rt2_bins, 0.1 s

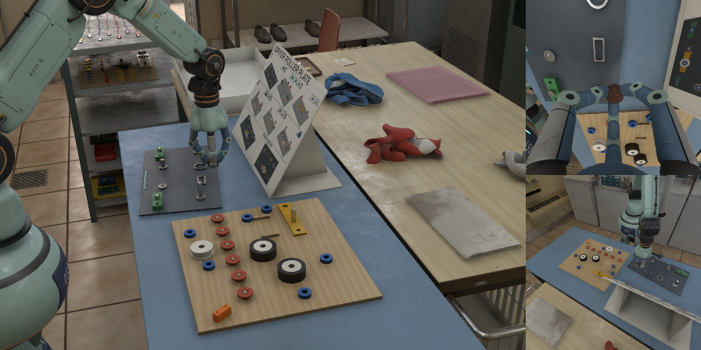R 474 250 954, -1 0 -100, 82 -58 -1, 18, tips 0 -16 146, 17 10 146, -14 8 146. Base. Camera 260 -1212 1685, 20 86 -47, 97 -25 -4

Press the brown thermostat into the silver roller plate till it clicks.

0 126 141 127 127 127 142 249 128 128 128 128 128 128 128 128 128 128 128 128
